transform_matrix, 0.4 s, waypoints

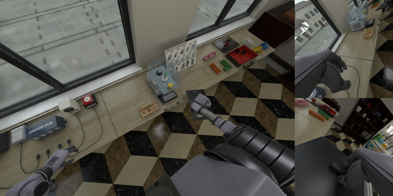R 180 -624 124, 0 0 -100, -41 -91 0, 12, tips 15 31 124, 21 58 126, 5 57 125, -12 43 56, -28 40 51. L 390 390 303, 0 1 -100, -71 71 0, 32, tips 15 -23 125, 23 -70 125, 5 -70 125, -11 -40 66, -27 -38 60. Base. Camera 208 -33 997, 32 -22 -92, -57 -82 0
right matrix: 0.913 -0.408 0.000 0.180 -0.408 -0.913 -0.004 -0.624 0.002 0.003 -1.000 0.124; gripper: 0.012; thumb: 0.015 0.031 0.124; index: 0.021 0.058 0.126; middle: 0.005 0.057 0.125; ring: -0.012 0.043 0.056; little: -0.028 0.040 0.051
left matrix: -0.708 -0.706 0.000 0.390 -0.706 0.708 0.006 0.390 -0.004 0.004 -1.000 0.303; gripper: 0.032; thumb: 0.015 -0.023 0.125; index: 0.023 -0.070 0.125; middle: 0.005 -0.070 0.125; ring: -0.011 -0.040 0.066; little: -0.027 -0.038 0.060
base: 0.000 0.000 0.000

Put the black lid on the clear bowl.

right matrix: 0.910 -0.414 -0.002 0.180 -0.414 -0.910 0.005 -0.623 -0.004 -0.003 -1.000 0.125; gripper: 0.000; thumb: 0.019 0.063 0.110; index: 0.019 0.040 0.118; middle: 0.005 0.042 0.117; ring: -0.012 0.042 0.057; little: -0.027 0.040 0.051
left matrix: -0.708 -0.706 0.000 0.390 -0.706 0.708 0.008 0.390 -0.006 0.005 -1.000 0.304; index: 0.023 -0.070 0.126; ring: -0.012 -0.041 0.066; little: -0.027 -0.038 0.059
base: 0.014 0.075 -0.077
